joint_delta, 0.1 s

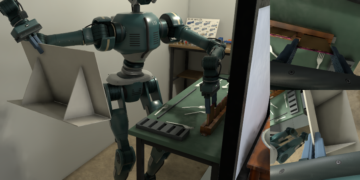R joints 118 107 -76 87 -64 115 -30, 259 -557 392, 37 46 -81, 47 -84 -26, 3. L joints 73 20 -78 72 68 -91 80, 558 108 111, 7 6 -100, 50 -87 -2, 72. Torso joints 408. Base. Camera 1429 -716 623, -84 42 -34, 45 89 -1

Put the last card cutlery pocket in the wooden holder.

R501501500499503499500497 L498492495490494500499495 B500500500
